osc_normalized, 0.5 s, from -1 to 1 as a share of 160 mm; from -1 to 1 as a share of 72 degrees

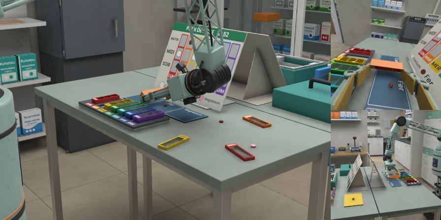R 812 310 40, 0 91 -41, 100 -1 0, 105. Base. Camera -242 -1112 546, 58 76 -30, 79 -61 -1

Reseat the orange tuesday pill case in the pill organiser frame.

[0.002, 0.122, 0.066, 0.000, 0.000, 0.000, -0.09, 0.000, 0.000, 0.000]
